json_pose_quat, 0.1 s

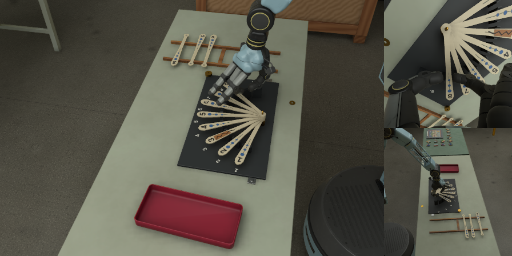R 617 -135 77, 13 6 -99, 91 40 14, 19, tips 0 -23 157, 30 123 158, 0 20 160, -30 117 164. Camera 855 937 1008, -3 -70 -71, -100 8 -4
{"arm": {"position": [0.617, -0.135, 0.077], "rotation": [0.037, 0.545, 0.835, 0.060], "gripper": 0.019, "thumb": [0.000, -0.023, 0.157], "index": [0.030, 0.123, 0.158], "middle": [0.000, 0.020, 0.160], "ring": [-0.030, 0.117, 0.164]}}

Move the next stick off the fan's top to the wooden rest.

{"arm": {"position": [0.610, -0.115, 0.068], "rotation": [0.032, 0.514, 0.855, 0.061], "thumb": [0.000, -0.023, 0.158], "index": [0.030, 0.126, 0.156], "middle": [0.000, 0.019, 0.160], "ring": [-0.030, 0.121, 0.160]}}
